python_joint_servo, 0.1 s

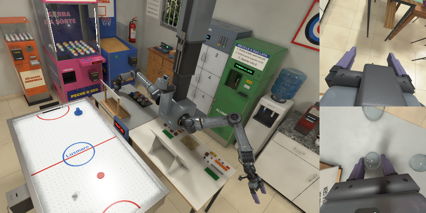R joints -26 112 -64 59 10 39 -20, 174 -898 17, 12 -17 -98, -81 -59 0, 47. L joints 54 145 -86 95 -44 -11 148, -50 892 211, -10 70 -71, 99 14 0, 94. Torso joints 303. Base. Camera 968 933 1322, -52 -61 -60, -82 56 13
right.servo_j([-0.458, 1.949, -1.124, 1.035, 0.170, 0.681, -0.345])
right.gripper.move(0.047)
left.servo_j([0.945, 2.535, -1.504, 1.662, -0.767, -0.186, 2.581])
left.gripper.move(0.094)
torso.move(0.303)
base.move(0.000, 0.000, 0.000)

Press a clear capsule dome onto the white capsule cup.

right.servo_j([-0.396, 2.009, -1.205, 1.123, 0.197, 0.655, -0.335])
right.gripper.move(0.038)
